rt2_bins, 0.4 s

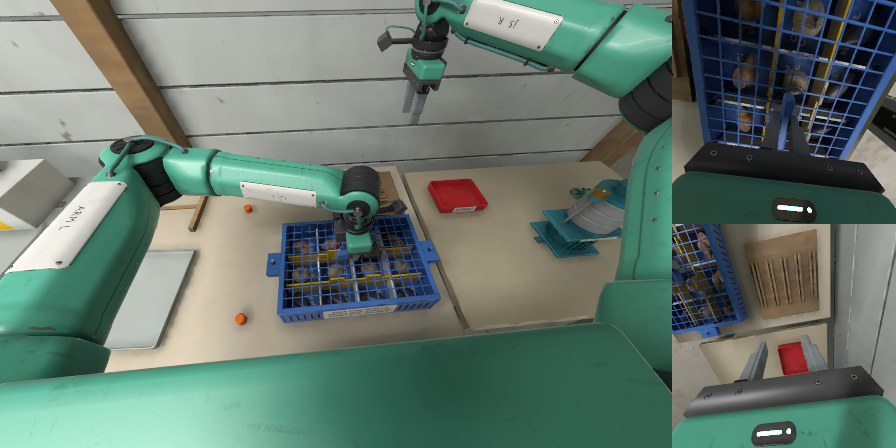R 677 -247 303, 1 0 -100, 100 1 1, 50. L 407 -76 94, 0 0 -100, -100 -1 0, 14. Base. Camera 127 -8 578, 61 -6 -79, -9 -100 0

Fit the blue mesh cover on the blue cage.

0 128 128 128 128 128 128 140 128 128 127 128 126 128 172 128 128 128
